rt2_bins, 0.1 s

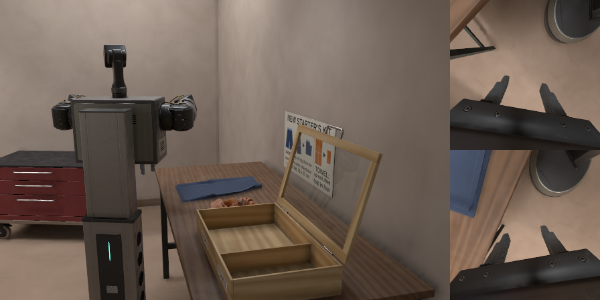R 461 14 128, 0 0 -100, -87 50 0, 64. L 569 200 129, 0 0 -100, -87 50 0, 64. Base. Camera -1643 -607 717, 97 9 -22, 9 -100 -1

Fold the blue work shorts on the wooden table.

0 128 127 129 128 128 128 106 128 128 128 128 128 128 106 128 128 117
